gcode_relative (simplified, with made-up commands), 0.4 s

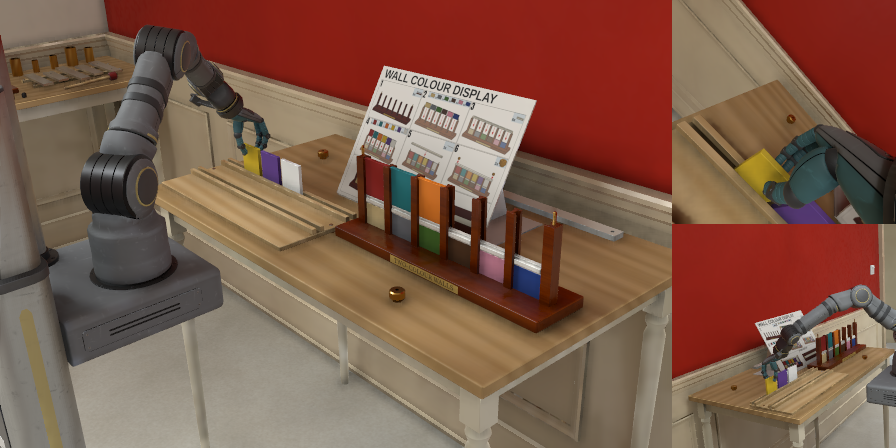R 526 332 858, 0 -1 -100, 100 -1 0, 22, tips 13 22 104, 17 57 105, 3 56 105. Base. Camera -429 -1206 1461, 56 72 -41, 78 -63 -5

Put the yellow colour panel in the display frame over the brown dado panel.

G91 G1 X-0.8 Y-0.2 Z-0.6 A0.0 B0.0 C0.0 S14.7
M100 (thumb) -0.2 3.4 -0.3
M100 (index) 0.8 -2.9 -0.3
M100 (middle) 0.0 -2.1 -0.4
